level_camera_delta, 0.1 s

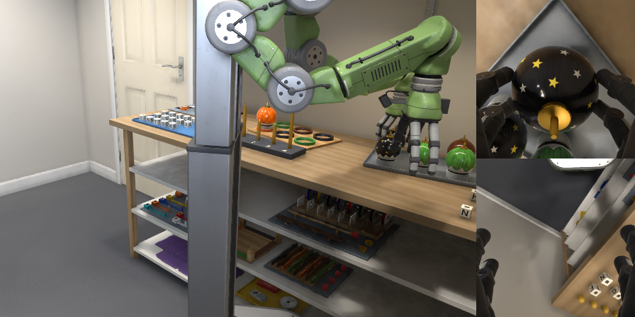R 400 271 834, 0 100 0, 12 0 99, 126, tips 18 -74 147, 18 74 147, -18 74 147, -18 -74 147. L 616 401 1455, 0 100 0, 96 0 28, 82, tips 19 48 147, 18 -50 147, -18 -49 147, -18 48 147. Base. Camera 478, 1 33 94, 100 -4 0

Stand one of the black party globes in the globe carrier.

R500500500500500500500 L499509499500500499486t500507500i500501500m500501500r500499500 B500500500
